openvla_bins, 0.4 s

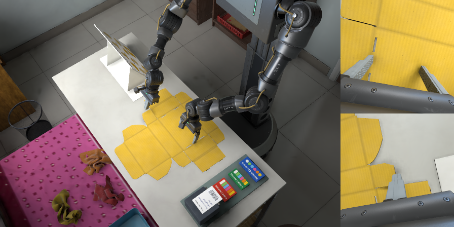R -130 -36 1791, -24 69 68, -56 -67 48, 0. L 92 105 1719, -14 65 75, -57 -67 48, 110. Base. Camera 1522, -7 -54 -84

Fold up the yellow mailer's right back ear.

129 138 144 128 128 128 0 128 128 128 128 128 128 255 128 128 128
